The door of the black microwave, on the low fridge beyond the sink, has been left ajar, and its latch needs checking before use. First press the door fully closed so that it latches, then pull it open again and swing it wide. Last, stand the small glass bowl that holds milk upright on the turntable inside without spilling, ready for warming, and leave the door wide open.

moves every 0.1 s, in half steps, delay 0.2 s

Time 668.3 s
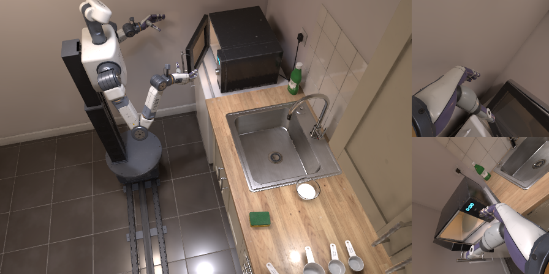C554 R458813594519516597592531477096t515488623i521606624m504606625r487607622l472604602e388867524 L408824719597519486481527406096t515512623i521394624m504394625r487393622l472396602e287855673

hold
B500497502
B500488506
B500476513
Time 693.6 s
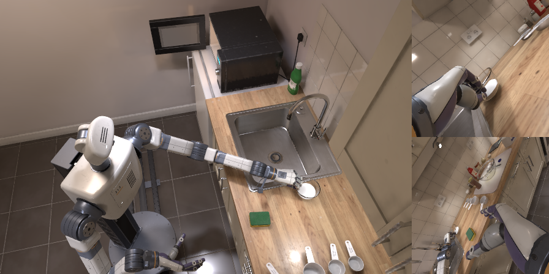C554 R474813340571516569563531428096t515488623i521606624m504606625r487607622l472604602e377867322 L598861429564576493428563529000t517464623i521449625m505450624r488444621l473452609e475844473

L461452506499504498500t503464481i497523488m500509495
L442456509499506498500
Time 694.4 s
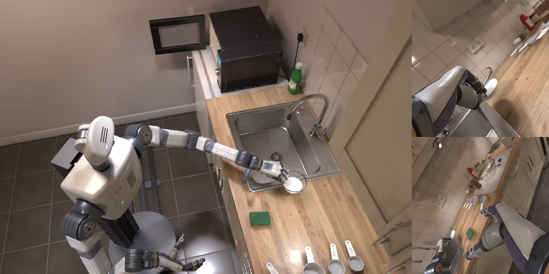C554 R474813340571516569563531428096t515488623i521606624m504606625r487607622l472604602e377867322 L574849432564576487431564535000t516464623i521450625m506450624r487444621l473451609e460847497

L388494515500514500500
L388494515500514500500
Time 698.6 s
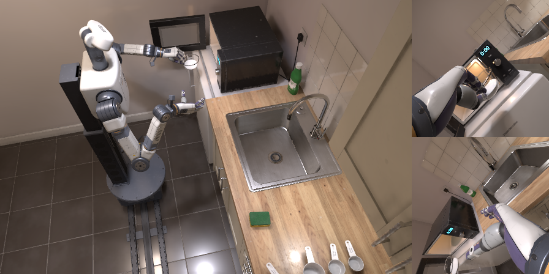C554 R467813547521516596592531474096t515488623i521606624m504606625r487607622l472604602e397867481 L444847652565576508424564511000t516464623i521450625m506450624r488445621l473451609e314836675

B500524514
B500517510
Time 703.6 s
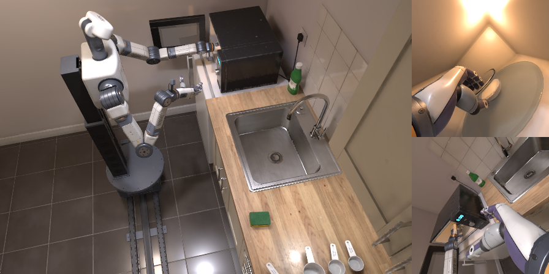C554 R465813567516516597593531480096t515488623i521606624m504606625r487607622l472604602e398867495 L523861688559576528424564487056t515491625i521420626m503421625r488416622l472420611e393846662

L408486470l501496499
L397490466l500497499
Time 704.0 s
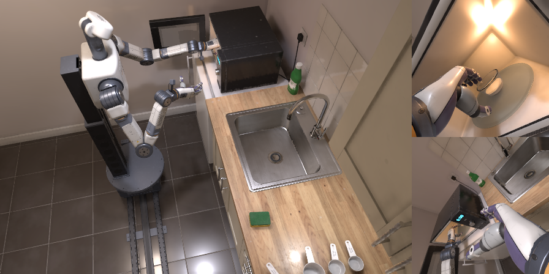C554 R464813567515516597593531480096t515488623i521606624m504606625r487607622l472604602e398867495 L507858683559575528424564487070t515496624i521411626m504411625r487410621l473409609e377856666

L388496465
L391496465
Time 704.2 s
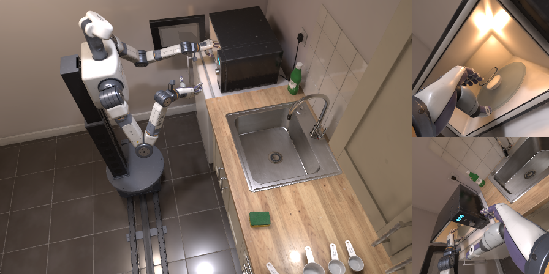C554 R464813567515516597593531480096t515488623i521606624m504606625r487607622l472604602e398867495 L493857679559575528425564487070t515496624i521411626m504411625r487410621l472409609e366859667

L404496468e412512503
L419496474
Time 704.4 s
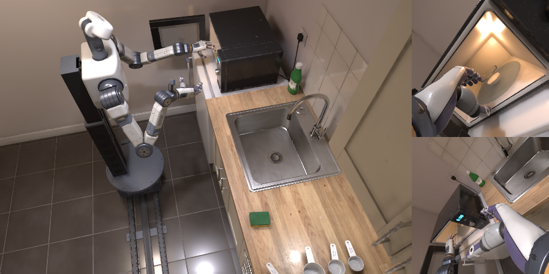C554 R464813567515516597593531480096t515488623i521606624m504606625r487607622l472604602e398867495 L481856675559575528425564487070t515496624i521411626m504411625r487410621l473408608e356862667

L441498481
L463498489
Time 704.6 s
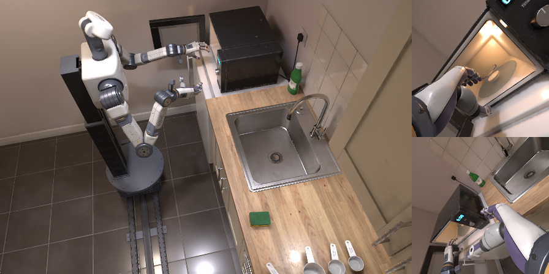C554 R464813567515516597593531480096t515488623i521606624m504606625r487607622l472604602e398867495 L474856673559575528425564487070t515496624i521411626m504411625r487410621l473408608e348863667

L482500494
hold
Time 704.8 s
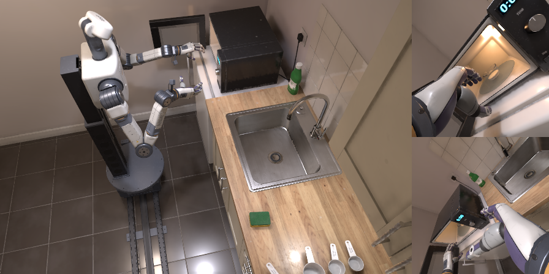C554 R464813567516516597593531480096t515488623i521606624m504606625r487607622l472604602e398867495 L469856671559575528425564487070t515496624i521411626m504411625r487410621l473408608e344863667

hold
hold
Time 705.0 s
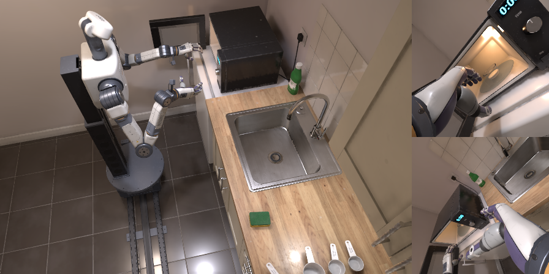C554 R464813567516516597593531480096t515488623i521606624m504606625r487607622l472604602e398867495 L467856671559576528424564487070t515496624i521411626m504411625r487410621l473408608e343863667

hold
hold
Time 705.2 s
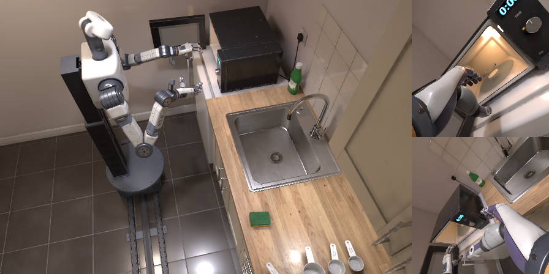C554 R465813567516516597593531480096t515488623i521606624m504606625r487607622l472604602e398867495 L467856671559576528424564487070t515496624i521411626m504411625r487410621l473408608e343863667

hold
hold
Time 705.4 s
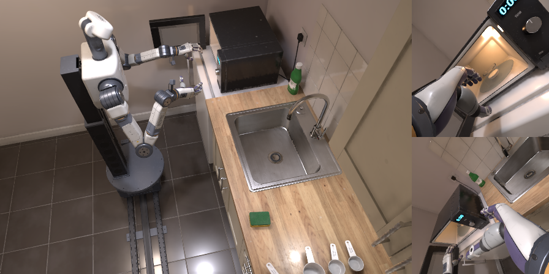C554 R464813567516516597593531480096t515488623i521606624m504606625r487607622l472604602e398867495 L467856671559576528424564487070t515496624i521411626m504411625r487410621l473408608e343863667

hold
hold
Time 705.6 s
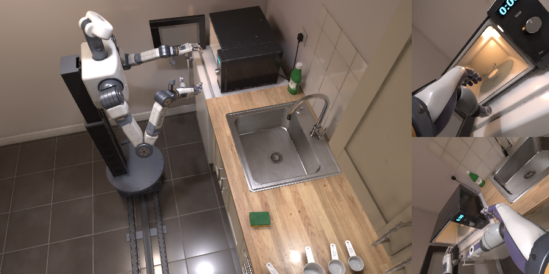C554 R464813567516516597593531480096t515488623i521606624m504606625r487607622l472604602e398867495 L467856671559576528424564487070t515496624i521411626m504411625r487410621l473408608e343863667

hold
hold
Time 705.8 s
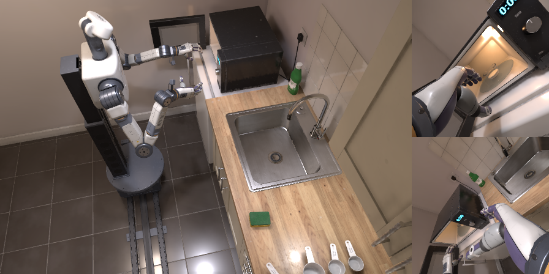C554 R464813567516516597593531480096t515488623i521606624m504606625r487607622l472604602e398867495 L467856671559576528424564487070t515496624i521411626m504411625r487410621l473408608e343863667

hold
hold
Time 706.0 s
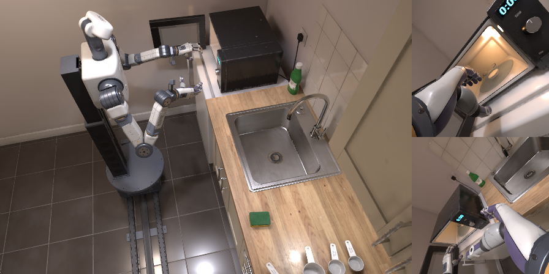C554 R464813567516516597593531480096t515488623i521606624m504606625r487607622l472604602e398867495 L467856671559576528424564487070t515496624i521411626m504411625r487410621l473408608e343863667

hold
hold
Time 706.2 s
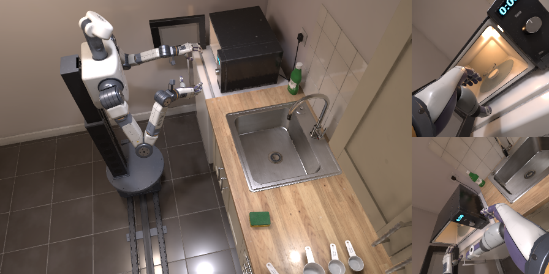C554 R464813567516516597593531480096t515488623i521606624m504606625r487607622l472604602e398867495 L467856671559576528424564487070t515496624i521411626m504411625r487410621l473408608e343863667

hold
hold
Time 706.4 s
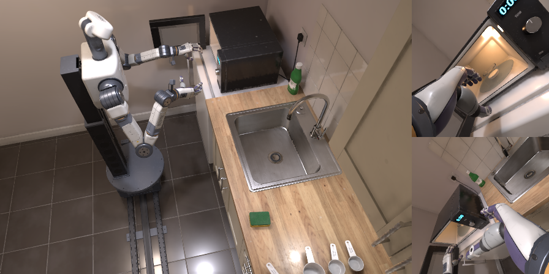C554 R464813567516516597593531480096t515488623i521606624m504606625r487607622l472604602e398867495 L467856671559576528424564487070t515496624i521411626m504411625r487410621l473408608e343863667

done
